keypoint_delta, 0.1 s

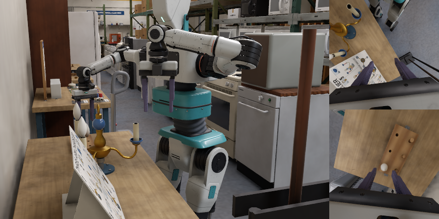R -432 474 1862, 0 100 0, -85 0 -53, 58. L -22 268 1210, 0 100 0, 99 0 -10, 78. Base. Camera 597, 0 22 98, 100 0 0

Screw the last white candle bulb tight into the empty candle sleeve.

R500530500501501501501501501 L500500500500500500500500500 B500500500
